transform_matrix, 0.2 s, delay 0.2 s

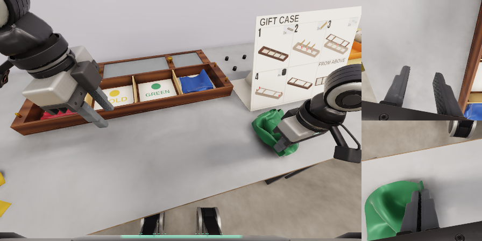R 303 -281 47, 0 0 -100, -31 95 0, 2. L 317 168 172, 5 -17 -98, 100 1 5, 36. Base. Head 0 52. Camera 115 0 408, 61 0 -79, 0 -100 0
right matrix: -0.952 -0.307 0.003 0.303 -0.307 0.952 0.001 -0.281 -0.003 0.000 -1.000 0.047; gripper: 0.002
left matrix: -0.001 0.999 0.046 0.317 0.985 0.008 -0.170 0.168 -0.171 0.045 -0.984 0.172; gripper: 0.036
base: 0.000 0.000 0.000
head: 0.000 0.909

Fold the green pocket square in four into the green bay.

right matrix: -0.926 -0.378 0.005 0.312 -0.378 0.926 0.001 -0.269 -0.005 -0.001 -1.000 0.100; gripper: 0.001
left matrix: -0.001 0.999 0.046 0.317 0.985 0.008 -0.170 0.168 -0.170 0.045 -0.984 0.172
